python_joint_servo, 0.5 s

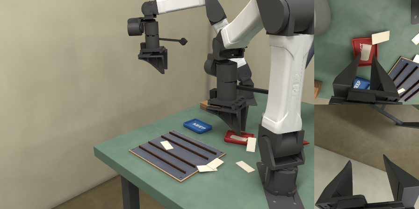R joints 0 28 72 83 90 2, 399 -296 915, -4 0 -100, 3 100 0, 75. L joints 65 3 122 59 88 36, 123 87 836, -6 4 -100, 49 87 1, 29. Camera 237 858 1212, 16 -92 -37, -99 -16 -2
right.servo_j([0.005, 0.481, 1.258, 1.445, 1.566, 0.036])
right.gripper.move(0.075)
left.servo_j([1.137, 0.059, 2.124, 1.023, 1.530, 0.625])
left.gripper.move(0.029)

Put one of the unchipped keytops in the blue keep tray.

left.servo_j([1.191, 0.058, 2.065, 1.125, 1.526, 0.357])
left.gripper.move(0.034)
